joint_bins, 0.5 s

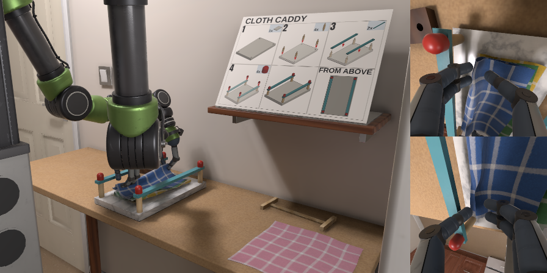R joints -39 0 87 56 -54 108, 379 163 77, 1 36 -93, -1 -93 -36, 18, tips 0 -18 145, 12 17 147, -12 17 147. L joints -4 18 72 30 -88 94, 578 153 78, 0 17 -98, 0 -98 -17, 18, tips 0 18 145, 12 -17 146, -12 -17 146. Torso joints 769. Base. Camera -353 -702 501, 79 57 -24, 59 -81 1

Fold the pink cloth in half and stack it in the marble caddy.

124 130 140 91 112 160 36 128 128 128 128 128 128 128 128 128 125 127 134 128 125 133 36 128 128 128 128 128 128 128 128 128 128 128 128 128
